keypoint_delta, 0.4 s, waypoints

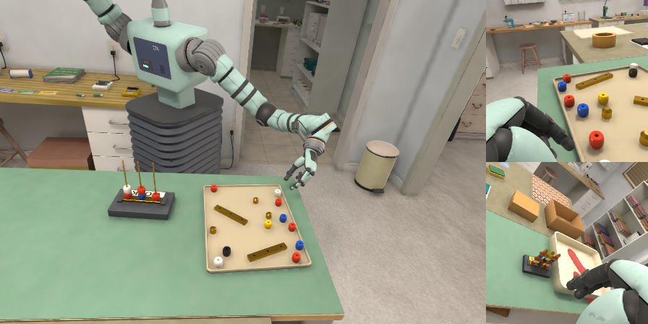R -503 62 917, 0 100 0, -56 0 -83, 81, tips 13 -10 103, 18 89 104, 3 90 105. L 182 486 683, -62 77 -17, -26 0 97, 19, tips 13 -18 105, 13 -61 106, 5 -37 62. Base. Camera 536, 5 53 85, 100 -9 0

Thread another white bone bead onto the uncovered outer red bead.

R500500500 L476521493500500497498500505t500500500m500500500 B500500500
